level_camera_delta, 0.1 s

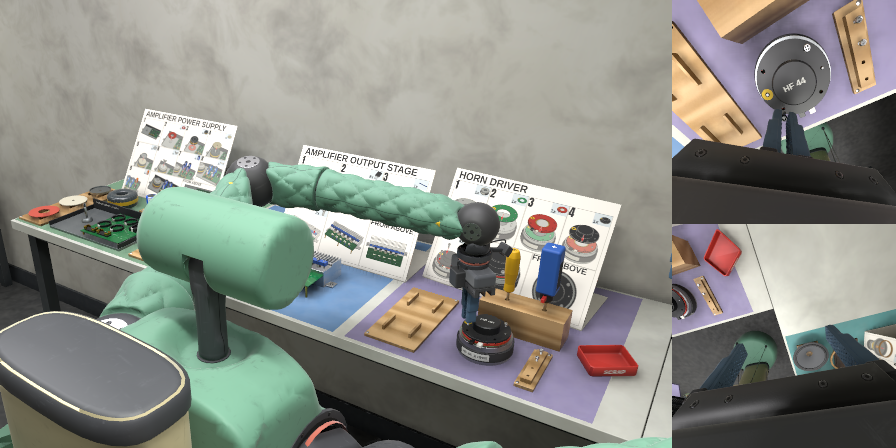R 595 492 901, 0 100 0, 82 0 -57, 110. L 283 733 1192, 1 100 0, 29 0 -96, 8. Camera 828, 0 40 92, 100 0 0

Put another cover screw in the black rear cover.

R501501500500500500500 L500507500500500500497
